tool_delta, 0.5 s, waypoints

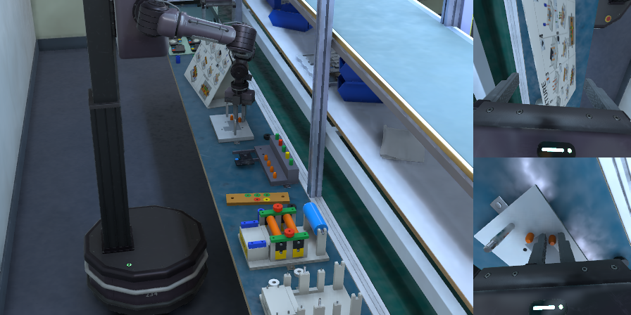R 11 1206 2540, 0 100 -1, 95 -1 -32, 19. L -76 922 2889, 0 100 0, -99 0 -11, 110. Base. Camera 1238, 0 48 88, 100 0 0

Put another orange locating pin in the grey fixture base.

R498502470500501500505 L500500500 B500500500
